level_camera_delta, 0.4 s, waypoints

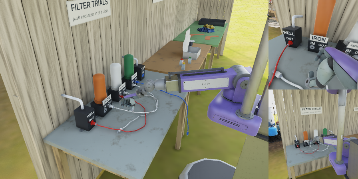R -64 767 1106, -27 87 -41, -83 0 56, 19, tips 17 21 105, 17 74 105, 6 36 87, -9 32 78, -18 32 70. Base. Camera 837, 0 48 88, 100 1 0

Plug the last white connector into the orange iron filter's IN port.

R492522379497453501500t500500500i500499500m500500500r500500499l501501500 B500500500
